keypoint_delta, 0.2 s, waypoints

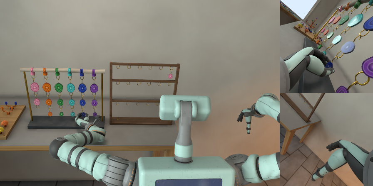R 529 683 1016, 0 100 0, -8 0 100, 81, tips 13 -10 103, 18 89 104, 3 90 105. L -284 837 1282, -7 0 100, 100 0 7, 17, tips 14 -22 105, 18 -53 106, 3 -52 105. Base. Camera 1707, 3 47 88, 100 -6 0

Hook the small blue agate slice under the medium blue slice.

R500500500501501500501501500 L499501500507498501498498501t500501500i501499500m500498500
